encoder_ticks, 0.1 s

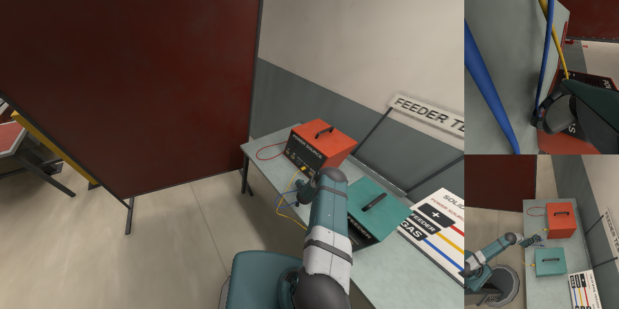R joints 16 83 84 -47 -66, 683 -201 813, 41 -68 -60, 86 51 0, 3, tips 15 34 124, 16 60 125, 6 43 69. Torso joints 797. Base. Camera 18 188 1749, 67 13 -73, 19 -98 0
2227,2988,2998,1510,1301,3,15,34,124,16,60,125,6,43,69,797,0,0,2048

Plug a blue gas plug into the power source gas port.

2227,2988,2998,1510,1301,0,19,65,110,21,30,111,6,43,67,797,0,0,2048
